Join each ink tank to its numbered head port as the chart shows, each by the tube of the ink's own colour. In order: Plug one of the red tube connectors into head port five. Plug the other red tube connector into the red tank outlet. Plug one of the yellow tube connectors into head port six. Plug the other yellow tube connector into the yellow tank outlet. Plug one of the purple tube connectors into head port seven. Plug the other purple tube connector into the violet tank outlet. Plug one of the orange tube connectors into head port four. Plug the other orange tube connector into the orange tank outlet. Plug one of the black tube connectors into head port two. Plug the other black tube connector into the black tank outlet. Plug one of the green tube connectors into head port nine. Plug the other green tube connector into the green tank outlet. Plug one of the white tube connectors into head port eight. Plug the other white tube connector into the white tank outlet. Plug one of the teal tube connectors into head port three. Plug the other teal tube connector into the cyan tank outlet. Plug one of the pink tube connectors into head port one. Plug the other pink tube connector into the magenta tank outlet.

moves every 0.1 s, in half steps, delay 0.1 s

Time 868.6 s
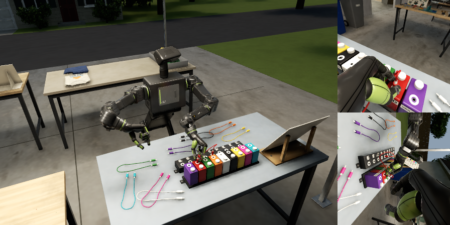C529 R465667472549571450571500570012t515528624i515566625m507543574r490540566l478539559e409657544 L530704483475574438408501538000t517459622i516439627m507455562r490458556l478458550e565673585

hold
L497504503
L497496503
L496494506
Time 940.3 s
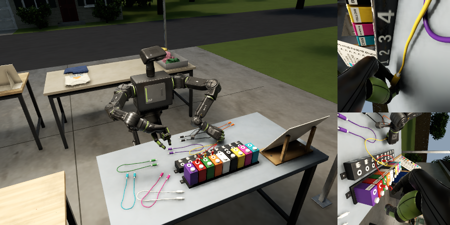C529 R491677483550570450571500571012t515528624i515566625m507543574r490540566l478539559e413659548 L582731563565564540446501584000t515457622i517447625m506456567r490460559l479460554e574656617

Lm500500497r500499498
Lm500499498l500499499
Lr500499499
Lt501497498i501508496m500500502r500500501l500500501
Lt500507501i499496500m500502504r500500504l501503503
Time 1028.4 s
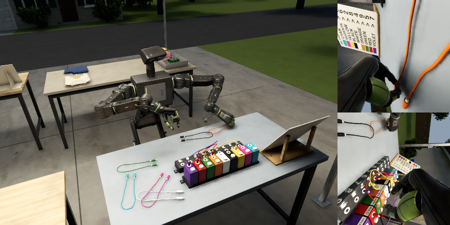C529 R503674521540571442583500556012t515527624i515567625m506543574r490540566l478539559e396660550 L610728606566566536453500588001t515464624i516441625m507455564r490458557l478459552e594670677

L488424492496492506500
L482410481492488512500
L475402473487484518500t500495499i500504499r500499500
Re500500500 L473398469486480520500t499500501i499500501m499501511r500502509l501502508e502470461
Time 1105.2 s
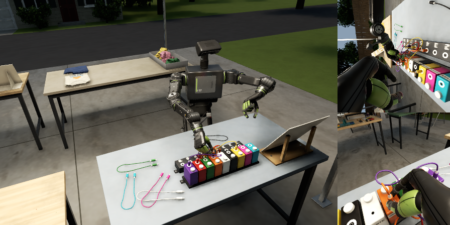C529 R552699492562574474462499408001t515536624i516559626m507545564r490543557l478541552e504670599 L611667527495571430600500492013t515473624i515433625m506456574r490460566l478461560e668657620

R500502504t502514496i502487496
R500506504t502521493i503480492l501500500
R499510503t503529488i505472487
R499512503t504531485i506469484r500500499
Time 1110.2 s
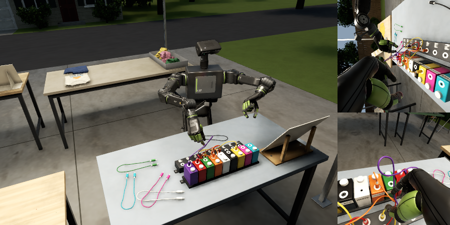C529 R541690508541591489476499403013t515527624i515567626m506543574r490540566l479539560e488661602 L611667527495571430600500492013t515473624i515433625m506456574r490460566l478461560e668657620

R502514563510492537500e497474503
R503514565508494538500
R503516565507494536500
R504518562507494536500
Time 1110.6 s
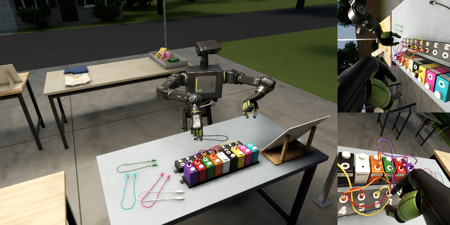C529 R541693522515599496481499402013t515527624i515567626m506543574r490540566l479539560e486656603 L611667527495571430600500492013t515473624i515433625m506456574r490460566l478461560e668657620

R504518562507494536500
R505518564507494536500
R505518564505494537500
R505518564505494537500
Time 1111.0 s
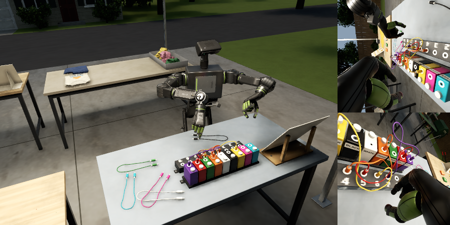C529 R541698535488599501485500401013t515527624i515567626m506543574r490540566l479539560e487653603 L611667527495571430600500492013t515473624i515433625m506456574r490460566l478461560e668657620

R503518565505494537500e528486494
R503520565505494537500e532484494
R502520563505494537500
R503520565505494537500
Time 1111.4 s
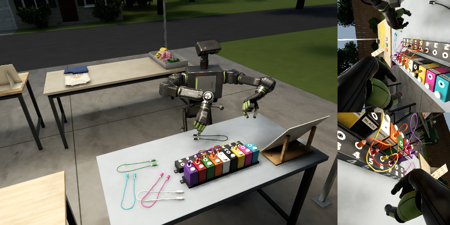C529 R541702549461592503490499401013t515527624i515567626m506543574r490540566l479539560e492650602 L611667527495571430600500492013t515473624i515433625m506456574r490460566l478461560e668657620

R503520565503494537500e547482493
R504524561503494535500e559464497
R501536553503496531500e557476498
R500550540502498523500e547510493
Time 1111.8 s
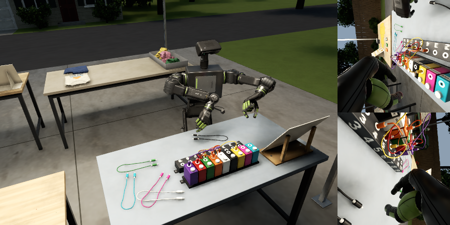C529 R541707563437578503494499400013t515527624i515567626m506543574r490540566l479539560e501646601 L611667527495571430600500492013t515473624i515433625m506456574r490460566l478461560e668657620

R500556522e529530491
R498552507501500502500
R496530501
hold
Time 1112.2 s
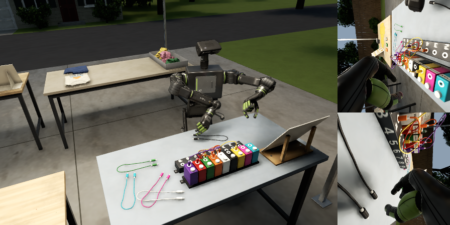C529 R541718568429571503495500400013t515527624i515567626m506543574r490540566l479539560e508650600 L611667527495571430600500492013t515473624i515433625m506456574r490460566l478461560e668657620

hold
hold
R499498503
hold
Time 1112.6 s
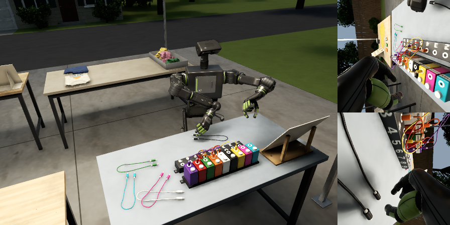C529 R541719568430571503495500400013t515527624i515567626m506543574r490540566l479539560e508651600 L611667527495571430600500492013t515473624i515433625m506456574r490460566l478461560e668657620

R498500501
R497500499
hold
hold
hold
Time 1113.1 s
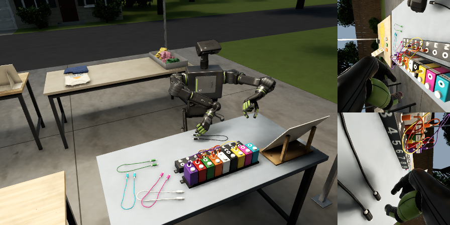C529 R541719567430571503495500400013t515527624i515567626m506543574r490540566l479539560e508651600 L611667527495571430600500492013t515473624i515433625m506456574r490460566l478461560e668657620

R498514501500496506500
R498528501500494513500
R499534503500496513500
R498532501499498509500
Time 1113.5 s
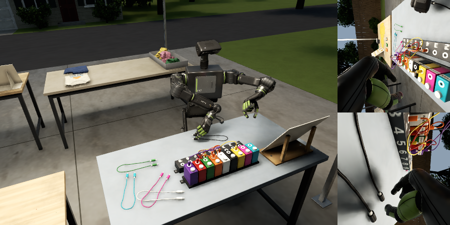C529 R540724567425567502498500400013t515527624i515567626m506543574r490540566l479539560e510653599 L611667527495571430600500492013t515473624i515433625m506456574r490460566l478461560e668657620

R498528501
R497520503
R497510503
hold
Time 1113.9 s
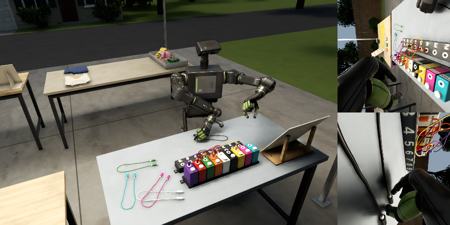C529 R540729567423564501498500400013t515527624i515567626m506543574r490540566l479539560e513658599 L611667527495571430600500492013t515473624i515433625m506456574r490460566l478461560e668657620

hold
Ri501499499
Rt501504500i501493499
Ri501494500
hold
R499500503t500504500i500494500
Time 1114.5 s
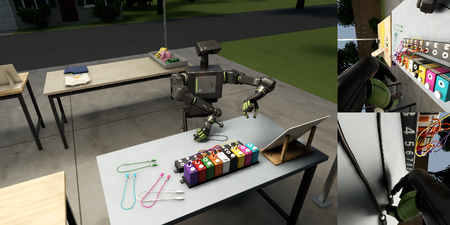C529 R540729567423564501498500400009t515529624i515564626m506543574r490540566l479539560e513658599 L611667527495571430600500492013t515473624i515433625m506456574r490460566l478461560e668657620

Ri501493499
Rt500504500i501492499
Rt500504500i501492499
Rt500504500
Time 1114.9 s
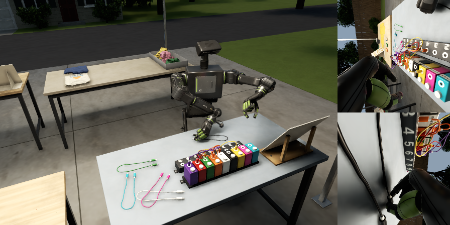C529 R540729567423564501498500400003t515533624i516560626m506543574r490540566l479539560e513658599 L611667527495571430600500492013t515473624i515433625m506456574r490460566l478461560e668657620

Rt501503499i501494498m500500499
Rt501509497i502489496m500500497r500500498l500500498
Rt502514495i503483493r500500497
Rt502514495m500500497r500500497l501500497
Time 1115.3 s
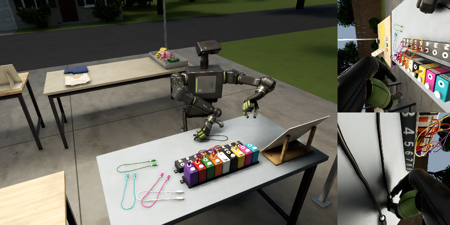C529 R540729567423564501498499400001t515534624i516558626m506544573r490540566l479539559e513658599 L611667527495571430600500492013t515473624i515433625m506456574r490460566l478461560e668657620

Rt502515495i503483493m500500497r500500497
Rm500500497r500500497l501501497
Rm500500497r500500497
Ri503483494m500500497r500500497l500500498
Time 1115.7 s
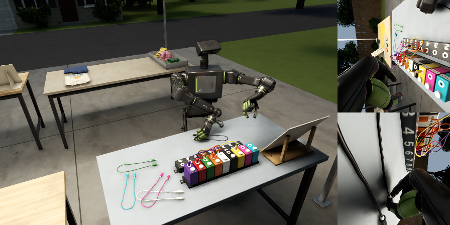C529 R540729567423564501498500400000t515535624i516557626m506544570r490540562l479539556e513658599 L611667527495571430600500492013t515473624i515433625m506456574r490460566l478461560e668657620

Rm500500497r500500497l500500498
hold
Rm500500497r500501498l500501498
hold
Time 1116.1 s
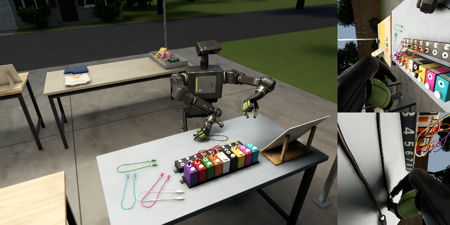C529 R540729567423564501498500400001t515535624i516557626m506544566r490540558l479540553e513658599 L611667527495571430600500492013t515473624i515433625m506456574r490460566l478461560e668657620

hold
R497500503m500501498r500501499l500501499
R497498503
hold
Rr499501499
Rt501511497i502488496
Rt501507498i501492497r499502499
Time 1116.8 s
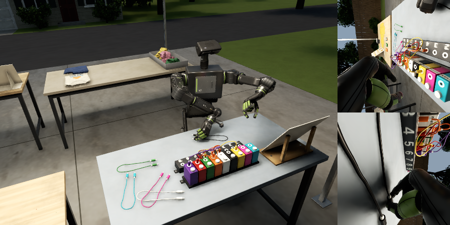C529 R540729567424564501498500400001t515535624i516557626m506545563r490542556l478541551e513658599 L611667527495571430600500492013t515473624i515433625m506456574r490460566l478461560e668657620

Rm500500501r500501500
hold
R498494501r500500501l500500501 L502498506
R498478501 L519504521500496500500
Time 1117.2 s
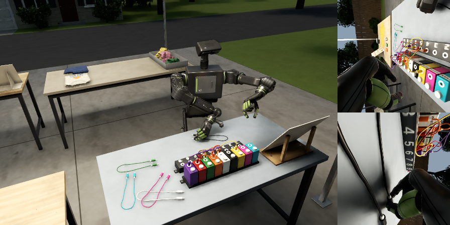C529 R540729567424564501498500400002t515534624i516557626m506545564r490542556l478542551e513658599 L611667527495571430600500492013t515473624i515433625m506456574r490460566l478461560e668657620

R501458502e497470503 L536510540500492500500e550506541
R506448500500502494500 L555516556500488500500
R513448495499504485500 L566518567500484500500
R520460490499504475500 L570522572500484500500
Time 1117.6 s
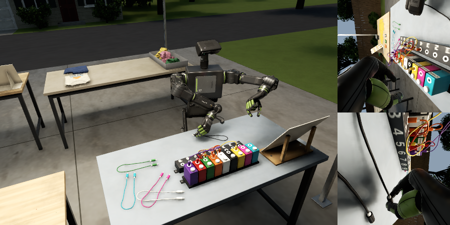C529 R541721567426567502498500400002t515534624i516557626m506545564r490542557l478542552e512652599 L621670536500571429600500500013t515473624i515433625m506456574r490460566l478461560e677658628

R525474486500506466500 L569522570500484500500
R527482486499506464500 L567522569500484500500
R527482486497506465500 L566522567502486499500
R527482488497506465500e475498503 L559518559502488499500
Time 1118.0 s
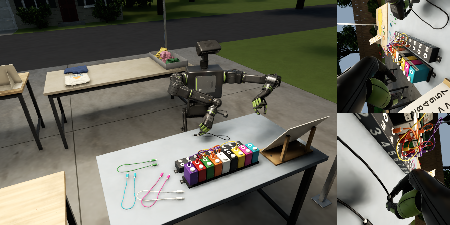C529 R549715563447585504493500400002t515534624i516557626m506545564r490542557l478542552e505650600 L639676553509570430599500513013t515473624i515433625m506456574r490460566l478461560e694662650

R527482488497506465500e475500503 L546512547500490500500
R527482488497506463500e475502503 L523506528500494500500
R525484488497506463500
R525484486495506465500
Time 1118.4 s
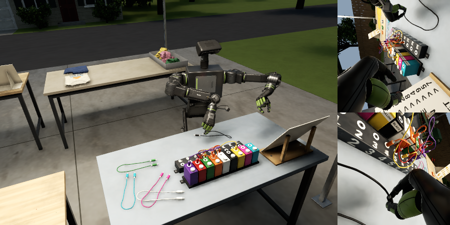C529 R556712561469595504489500401002t515534624i516557626m506545564r490542557l478542552e501650601 L646678560513570430598500518013t515473624i515433625m506456574r490460566l478461560e697663659

R527484486495506465500
R528484489495506463500
R528484489495506463500
R526484490493506464500 L499496503
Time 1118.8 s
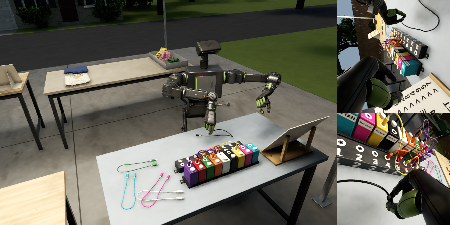C529 R563709557496600501485500401002t515534624i516557626m506545564r490542557l478542552e496653601 L646678560513571430598500518013t515473624i515433625m506456574r490460566l478461560e697663659

R525484488493506464500e480512503
R528486489493506464500
R528486489493506464500
R526486490493506464500
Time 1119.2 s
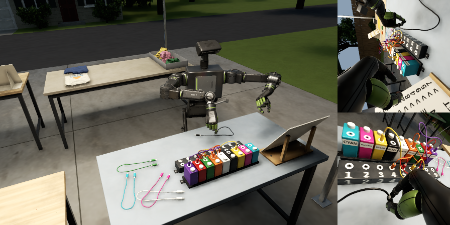C529 R571707554522598495480500402002t515534624i516557626m506545564r490542557l478542552e491656602 L646678560513571430598500518013t515473624i515433625m506456574r490460566l478461560e697663659

R528486489493506464500
R528488489493506464500
R528488489491506465500e490526502
R524488491491506469500e494520500
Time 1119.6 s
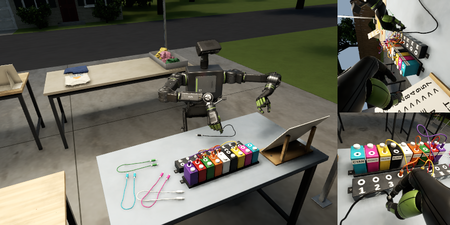C529 R578704551547588489476500403002t515534624i516557626m506545564r490542557l478542552e488662602 L646678560513571430598500518013t515473624i515433625m506456574r490460566l478461560e697663659

R521488492492506473500
R512494498496504482500
hold
hold
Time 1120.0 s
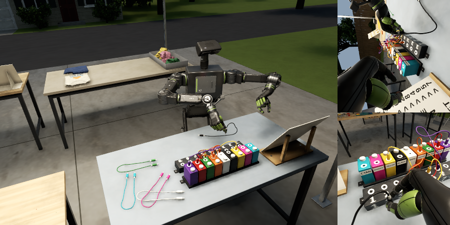C529 R583702549559579483473500404002t515534624i516557626m506545564r490542557l478542552e487666602 L646678560513571430598500518013t515473624i515433625m506456574r490460566l478461560e697663659

hold
hold
hold
hold
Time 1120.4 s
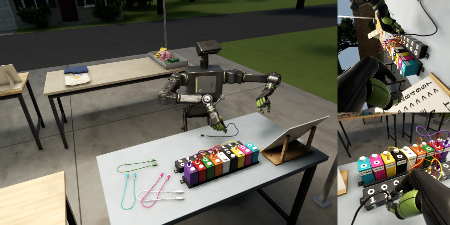C529 R583702549559579483473500404002t515534624i516557626m506545564r490542557l478542552e487666602 L646678560513571430598500518013t515473624i515433625m506456574r490460566l478461560e697663659

hold
hold
hold
hold
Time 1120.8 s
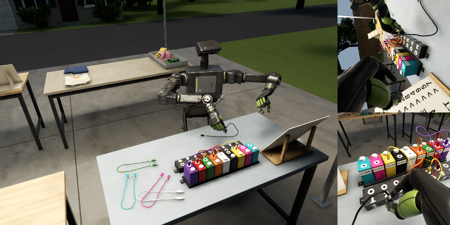C529 R582702549559579483473500404002t515534624i516557626m506545564r490542557l478542552e487666602 L646678560513571430598500518013t515473624i515433625m506456574r490460566l478461560e697663659

hold
hold
hold
hold
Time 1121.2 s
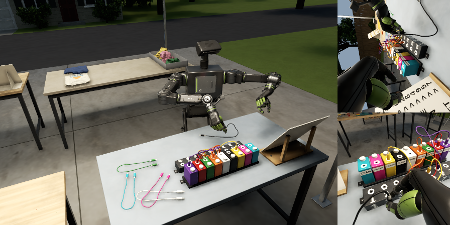C529 R582702549559579483473500404002t515534624i516557626m506545564r490542557l478542552e487666602 L646678560513571430598500518013t515473624i515433625m506456574r490460566l478461560e697663659

hold
hold
hold
hold
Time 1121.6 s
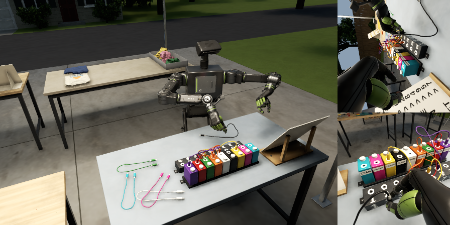C529 R582702549559579483473500404002t515534624i516557626m506545564r490542557l478542552e487666602 L646678560513571430598500518013t515473624i515433625m506456574r490460566l478461560e697663659

R506508481499504498500
R515518460499508496500i501493498m500499501
R519522448498510494500
R521522443498512494500t501510497i501491497
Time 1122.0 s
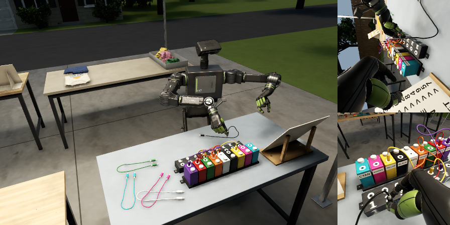C529 R585705543560578481469500405002t515534624i516557626m506545564r490542557l478542552e490668602 L646678560513571430598500518013t515473624i515433625m506456574r490460566l478461560e697663659

R520524445498512494500t502511497i502489497m500500499r500500499l501500499e548514491
R518524452498510494500t502512496i502487496 Le500496500
R514520465t502514496i503486495r500501499
R509516478t502515495i503484494m500501499
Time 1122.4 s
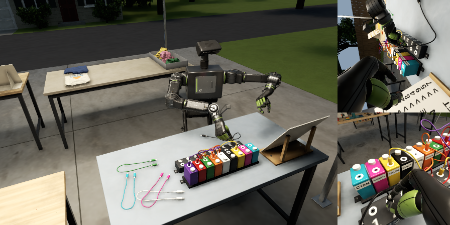C529 R590710531561575476462501407001t515535624i516557626m506544564r490542556l478542551e500672600 L646678560513571430598500518013t515473624i515433625m506456574r490460566l478461560e697663659

R502508489t502514496i502486495
Rt501509497i500491497
Rt501507498i500493498
Rm500499501
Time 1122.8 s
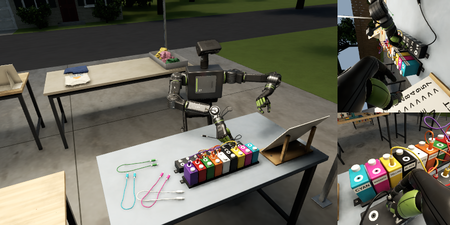C529 R590712529561575475462500408002t515534624i516557626m506545563r490543556l479542551e503673600 L646678560513571430598500518013t515473624i515433625m506456574r490460566l478461560e697663659

Rr500500501l500500501
Ri501492497
hold
hold
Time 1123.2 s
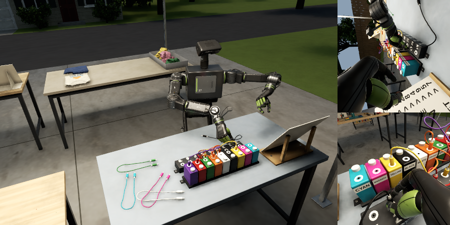C529 R590712529561575475462500408001t515534624i516557626m506544564r490543557l478542552e503673600 L646678560513571430598500518013t515473624i515433625m506456574r490460566l478461560e697663659

hold
hold
hold
R498500501
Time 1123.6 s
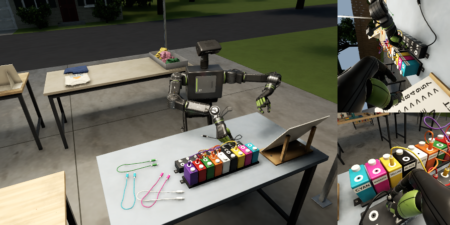C529 R590712529561575475462500408001t515534624i516557626m506544564r490543557l478542552e503673600 L646678560513571430598500518013t515473624i515433625m506456574r490460566l478461560e697663659

R496504501
R497506503
R499504503
R498506501
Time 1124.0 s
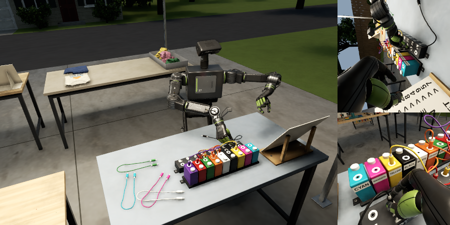C529 R590713529561575475462500408001t515534624i516557626m506544564r490543557l478542552e503674600 L646678560513571430598500518013t515473624i515433625m506456574r490460566l478461560e697663659

R498508501
hold
Rt501509497
Rt502510497i502490497r500500499
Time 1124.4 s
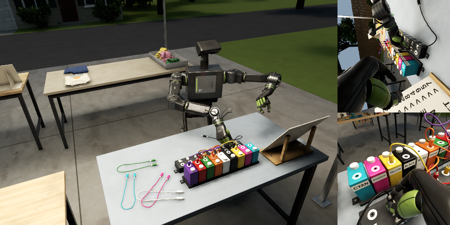C529 R590715528561575475462500408001t515534624i516557626m506544564r490543557l478542552e503675600 L646678560513571430598500518013t515473624i515433625m506456574r490460566l478461560e697663659

Rt502512496i502489496l500500499
R499500503t502516495i503484494
R500504504t502525490i504476489l501500500
R500508504t504531485i506469484
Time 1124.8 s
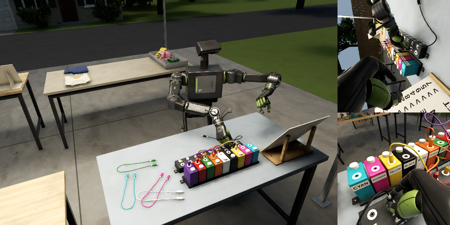C529 R590715528561575475462500408001t516535624i517557626m506544564r490543556l478542551e503675600 L646678560513571430598500518013t515473624i515433625m506456574r490460566l478461560e697663659

R500512504m500501499
R500516504
R501516504l500500499
R500516504
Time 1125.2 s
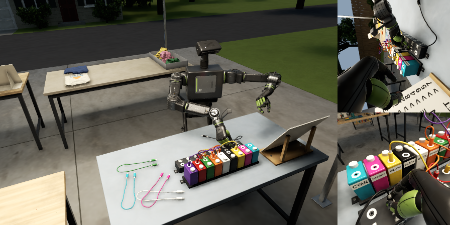C529 R590716529561575474462500408000t516537623i516557626m506545563r490543556l479542551e503676600 L646678560513571430598500518013t515473624i515433625m506456574r490460566l478461560e697663659

R500516504
hold
hold
hold
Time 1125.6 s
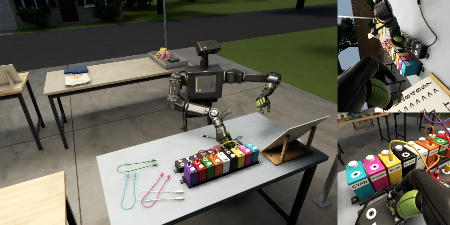C529 R590716529562574474462500408000t517537623i516557626m506545563r490543556l478542551e503676600 L646678560513571430598500518013t515473624i515433625m506456574r490460566l478461560e697663659

R503518507
R503520507t502529486i507468483
R504520509
hold
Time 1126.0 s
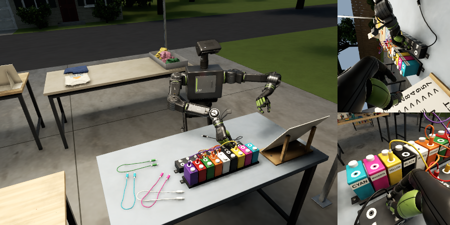C529 R590717529561574474461499408000t517537623i516557626m506545563r490543556l478542551e503677600 L646678560513571430598500518013t515473624i515433625m506456574r490460566l478461560e697663659

hold
R502512506
hold
hold
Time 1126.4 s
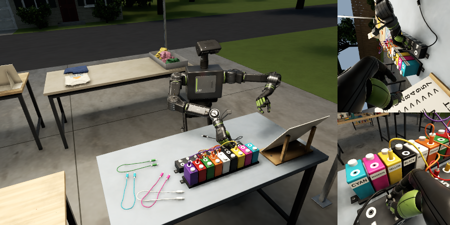C529 R590717529561575474461499408000t517537623i516557626m506545563r490543556l478542551e503677600 L646678560513571430598500518013t515473624i515433625m506456574r490460566l478461560e697663659

R500514506
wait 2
R503512507
R502504506t501529487
R502498506
R503496507
hold
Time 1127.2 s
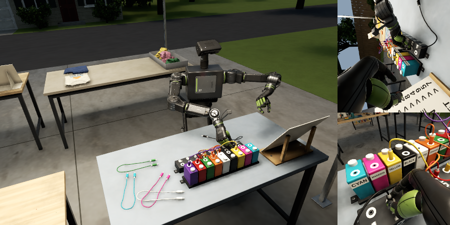C529 R590717529561575474461500408000t516536624i516557626m506545563r490543556l478542551e503677600 L646678559513571430598500518013t515473624i515433625m506456574r490460566l478461560e697663659

hold
Rt501515494i503482493
Rt501500500i500499500
Rt500498500i500502500
Rt500496500i500503499
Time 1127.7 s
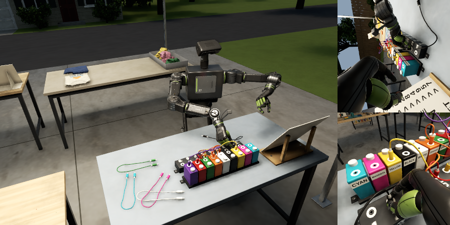C529 R591717529561575474461500408001t515536624i515560627m506545563r490543556l478542551e503677600 L646678560513571430598500518013t515473624i515433625m506456574r490460566l478461560e697663659

Rt500491500i500507499m500500502r500499502l500499501
Rt500493501i499507499m500498507r500498504l500498505
Ri499506499m500499504l500499504
Ri500501500m500498505r500499507l501498504
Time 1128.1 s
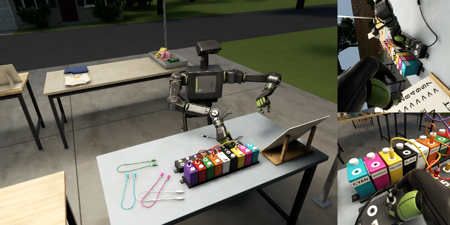C529 R591717530561575475462500408011t515529624i515566625m506545566r490542558l478540552e503677600 L646678560513571430598500518013t515473624i515433625m506456574r490460566l478461560e697663659

Ri500499500m500499504l501499504
Ri500498500m500499504l501499504
Rr500500502
Rm500500502
